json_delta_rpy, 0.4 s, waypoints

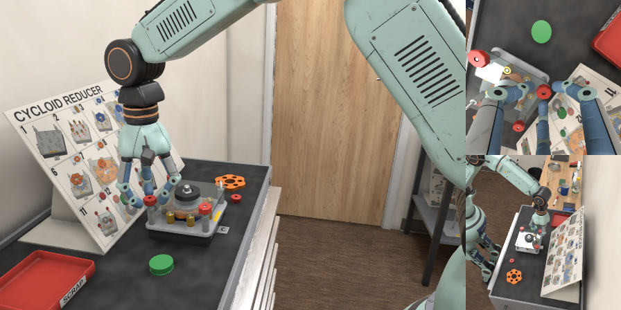R 521 -116 1055, -1 0 -100, 100 2 -1, 34, tips 0 -25 147, 21 13 147, -22 13 146. Base. Camera 222 431 1380, 22 -90 -37, -97 -24 0

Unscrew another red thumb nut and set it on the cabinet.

{"arm": {"position": {"x": 0.0, "y": 0.1, "z": 0.3}, "rotation": {"roll": -0.1, "pitch": 0.0, "yaw": -48.1}, "thumb": {"thumb_x": 0.0, "thumb_y": 0.0, "thumb_z": -0.1}, "index": {"index_x": -0.6, "index_y": -0.6, "index_z": -0.5}, "middle": {"middle_x": -0.3, "middle_y": -0.1, "middle_z": 0.2}}, "base": {"forward": 0.1, "left": -0.1, "turn_left": 0.0}}
